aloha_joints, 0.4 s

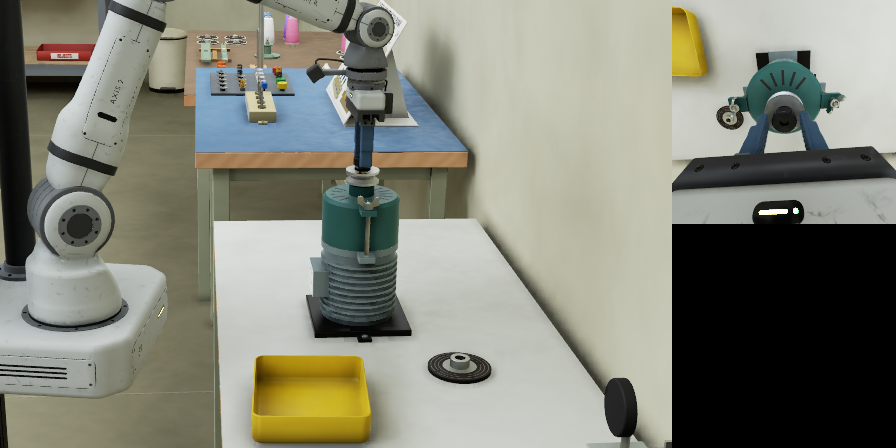R joints -30 16 96 0 68 -163, 499 250 1022, 0 0 -100, -22 98 0, 40. Torso joints 407. Base. Camera 558 -1609 1531, -5 95 -32, 100 6 3
[-0.518, 0.284, 1.675, -0.001, 1.183, -2.846, 0.37, 0.407, 0.000, 0.000, 0.000]

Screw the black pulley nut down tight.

[-0.518, 0.283, 1.678, -0.001, 1.180, -2.915, 0.18, 0.407, 0.000, 0.000, 0.000]
